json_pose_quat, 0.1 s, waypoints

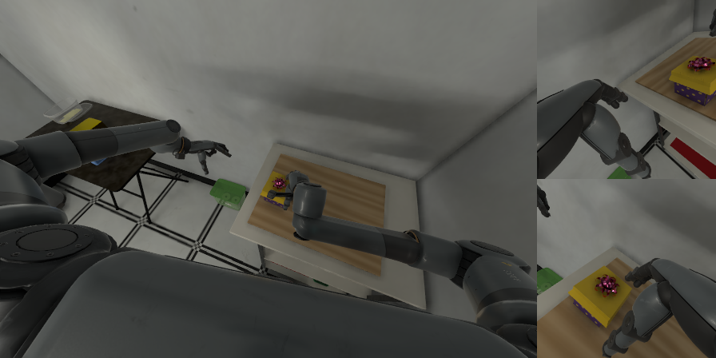R 442 1 1032, 4 18 -98, 100 -2 4, 96, tips 17 -12 122, 29 105 124, 6 107 125, -13 40 67. L 545 317 999, -9 -34 -94, -85 52 -11, 96, tips 17 13 122, 29 -106 123, 6 -107 124, -13 -40 66. Base. Camera 119 12 1599, 54 10 -84, 19 -98 0
{"right": {"position": [0.442, 0.001, 1.032], "rotation": [0.047, -0.710, -0.698, -0.078], "gripper": 0.096, "thumb": [0.017, -0.012, 0.122], "index": [0.029, 0.105, 0.124], "middle": [0.006, 0.107, 0.125], "ring": [-0.013, 0.040, 0.067]}, "left": {"position": [0.545, 0.317, 0.999], "rotation": [0.123, 0.472, -0.863, 0.129], "gripper": 0.096, "thumb": [0.017, 0.013, 0.122], "index": [0.029, -0.106, 0.123], "middle": [0.006, -0.107, 0.124], "ring": [-0.013, -0.040, 0.066]}, "base": [0.000, 0.000, 0.000]}

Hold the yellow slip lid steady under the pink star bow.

{"right": {"position": [0.419, -0.010, 1.034], "rotation": [0.057, -0.709, -0.697, -0.094], "thumb": [0.017, -0.013, 0.122], "index": [0.030, 0.106, 0.124], "middle": [0.006, 0.107, 0.124]}, "left": {"rotation": [0.122, 0.474, -0.862, 0.130], "thumb": [0.017, 0.012, 0.122]}}
